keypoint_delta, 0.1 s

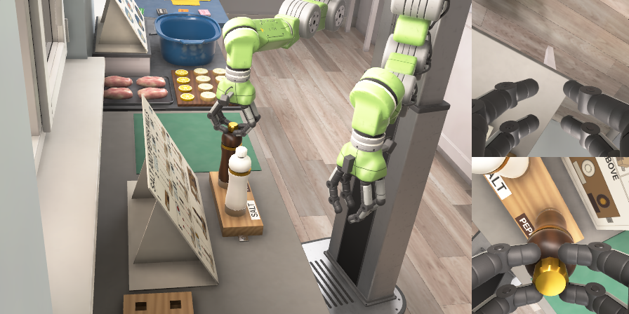R 46 697 1284, 0 100 0, -94 0 33, 13, tips 19 -15 131, 18 14 130, -18 14 130, -18 -14 130. L 283 658 925, 0 100 0, 60 0 -80, 21, tips 18 18 147, 18 -18 147, -18 -18 146, -18 18 147. Base. Camera 887, 4 51 86, 100 -8 0

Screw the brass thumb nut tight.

R500500500496500501504500498t500502500i500498500m500498500r500502500 L500500500503500496497500503t500500500i500500499m500501500r500500500 B500500500
